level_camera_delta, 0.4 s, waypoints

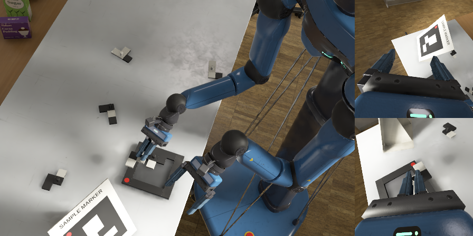R -3 1577 803, -51 60 -61, -77 0 64, 11. L 114 1331 551, -61 64 -46, -60 0 80, 94. Base. Camera 1662, 7 85 52, 100 -8 0

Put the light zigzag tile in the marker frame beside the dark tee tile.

R581507481499494499489 L500500500 B500500500
